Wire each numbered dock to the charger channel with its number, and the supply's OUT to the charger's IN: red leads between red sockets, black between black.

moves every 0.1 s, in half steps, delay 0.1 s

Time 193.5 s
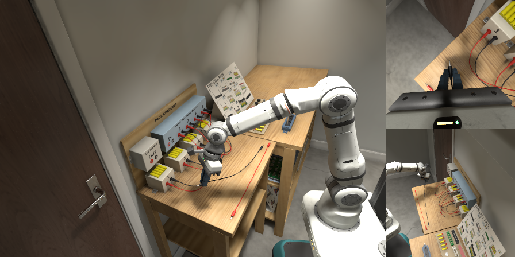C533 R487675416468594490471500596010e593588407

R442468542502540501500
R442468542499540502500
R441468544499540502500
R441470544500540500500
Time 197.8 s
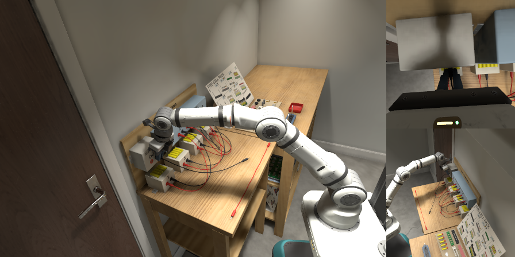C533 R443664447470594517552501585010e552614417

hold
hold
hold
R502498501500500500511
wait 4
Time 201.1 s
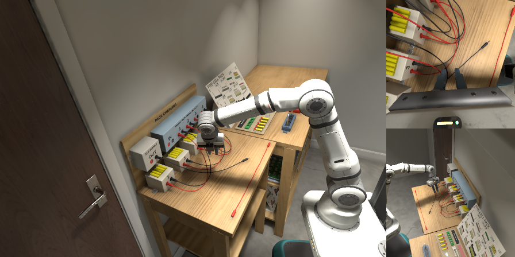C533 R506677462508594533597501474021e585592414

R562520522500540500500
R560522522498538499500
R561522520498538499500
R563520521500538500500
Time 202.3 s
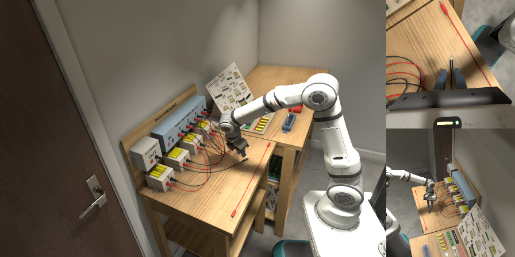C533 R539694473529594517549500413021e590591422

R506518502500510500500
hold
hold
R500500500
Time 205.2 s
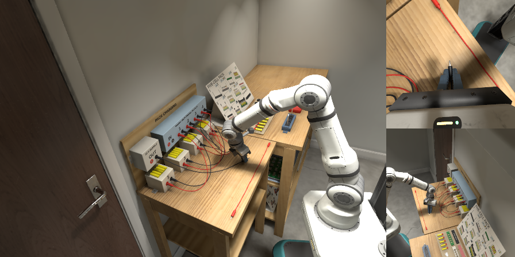C533 R542704475531594516545500411010e586593425

R490472497500492500500
R487460494500484500500
R482448492500476500500
R479442493500468500500
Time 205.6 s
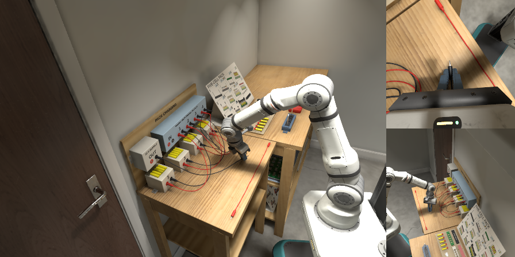C533 R539697474529594518552500414010e589591422

R473444493500464500500
R468450494500462500500
R461460496500462500500
R455468496500460500500
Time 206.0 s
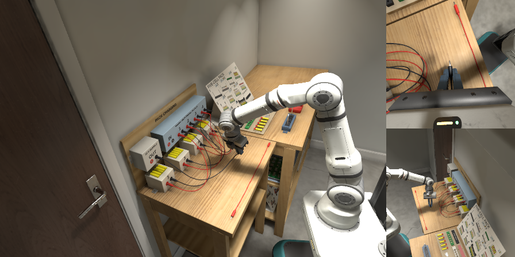C533 R533686472523594525572500431010e593590418

R451474496500460500500
R451476496500460500500
R451478496500462500500
R449476496500462500500
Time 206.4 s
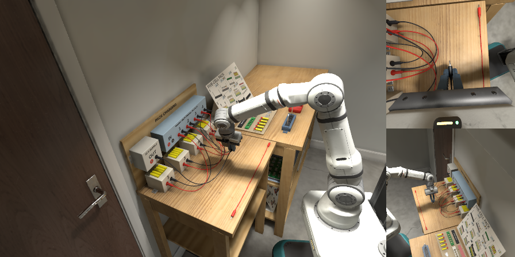C533 R523681472516594530589500454010e591590416

R447476495500460500500
R449476496500460500500
R449478496500460500500
R449478494499460502500
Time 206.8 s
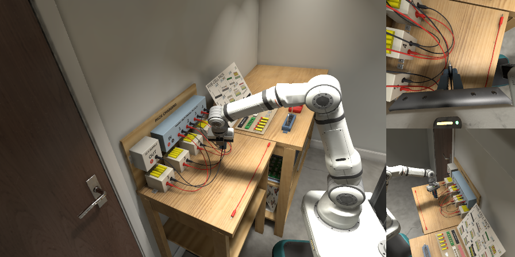C533 R512676471507594534598500481010e589591416

R449476494499460502500
R449476494500462500500
R449478494500462500500
R447478493502460501500
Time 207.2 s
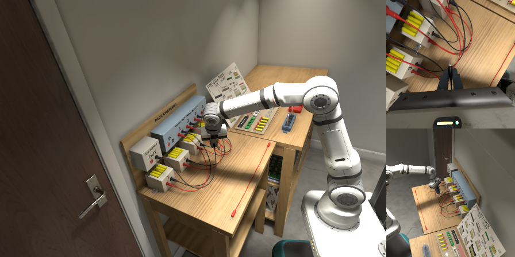C533 R503672470498594534600500507010e587591416

R449474494501460503500
R449476494500460500500
R449476494500462500500
R450476492500462500500
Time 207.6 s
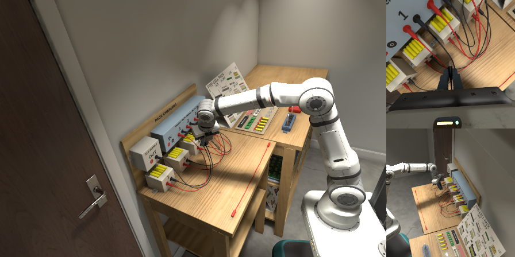C533 R492667468488594532594500535010e584592417

R450476492500460500500
R449478494500460500500
R449482496499460502500
R450486498499462502500
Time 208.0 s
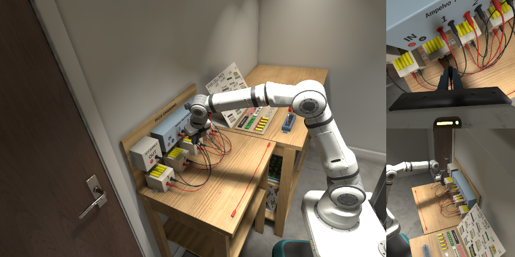C533 R480661467479594527578500563010e578595418

R449496507500464500500
R449508515500466500500
R454516519500472500500
R462518519500480500500
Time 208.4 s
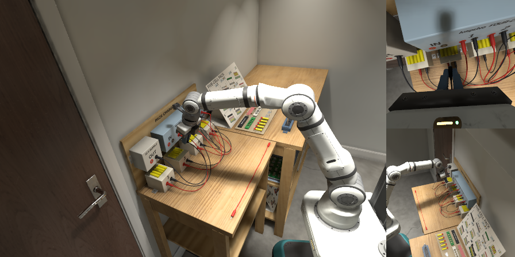C533 R471661468473594521561500579010e573599421

R473514512500488500500
R484508510
R494502504499498502500
hold
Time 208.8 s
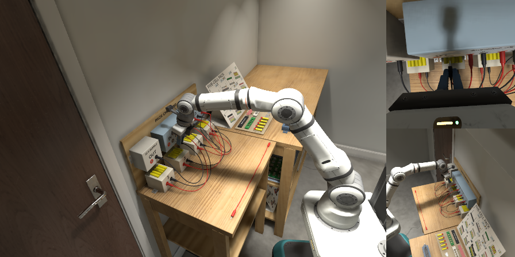C533 R465664471471594518553500585010e567603425

hold
hold
hold
R495500503
R489500507
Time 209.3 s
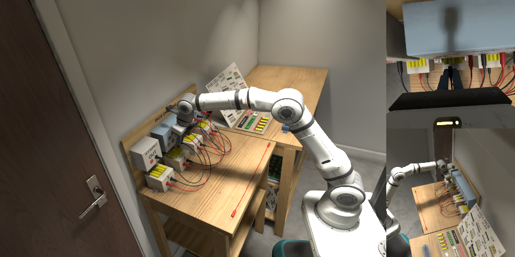C533 R464664471471594518553500585010e567603425

R486500510
R486500510
R484500510502500501500
R482500511
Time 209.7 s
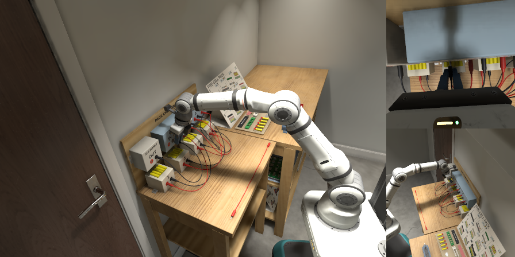C533 R462664473471594518553500585010e564606426

R482500511
R482500511
R482500511
R484500510
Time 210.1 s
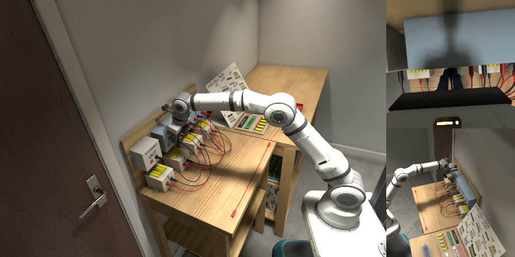C533 R460664474472594518553500585010e562608427

hold
hold
R492500504
R500500500
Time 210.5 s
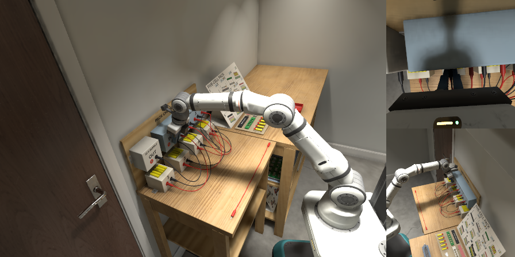C533 R460664474472595517553500585010e561608428

hold
R501500498
hold
hold
R501500498500500500511
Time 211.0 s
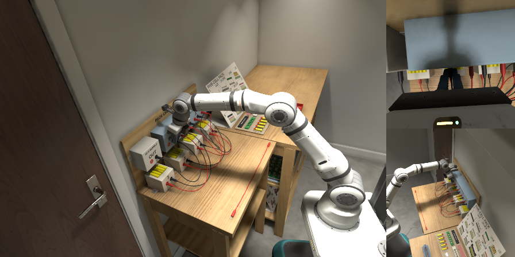C533 R460664474470594519553500585010e563607427

hold
hold
hold
R502496501
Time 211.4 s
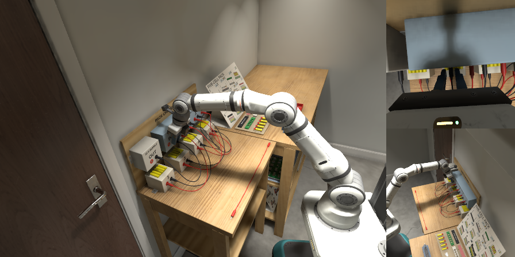C533 R460664474470594519553500585021e563607427

R504490499
R513482494500496500500
R527478482500490500500
R542482468500482500500
